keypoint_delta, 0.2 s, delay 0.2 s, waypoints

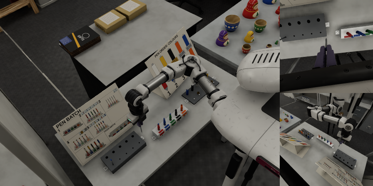R -147 1143 737, 0 100 1, 69 0 73, 5. Base. Camera 1362, -10 77 63, 99 13 0

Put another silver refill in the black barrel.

R579490560505500503499500497 B500500500
